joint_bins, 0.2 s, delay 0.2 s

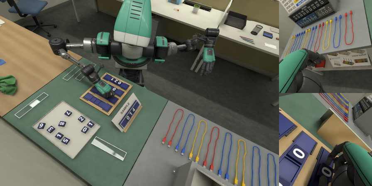R joints 122 88 -98 141 95 -47 -10, 431 -154 25, 11 7 -99, 49 87 12, 14, tips 17 26 107, 18 66 109, 6 44 63, -10 42 56, -22 42 51. L joints 131 123 -57 125 108 -100 6, 301 459 216, 0 0 -100, -100 0 0, 96, tips 15 12 123, 21 -106 124, 4 -106 125, -13 -107 122, -28 -104 102. Torso joints 86. Base. Camera 973 -14 821, -59 8 -81, 1 100 9

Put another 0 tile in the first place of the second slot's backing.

143 110 114 112 145 112 132 0 128 128 128 128 128 128 128 128 128 128 128 128 128 128 128 128 128 128 128 128 128 128 255 128 128 128 128 128 128 128 128 128 128 128 128 128 128 128 128 128 128 128
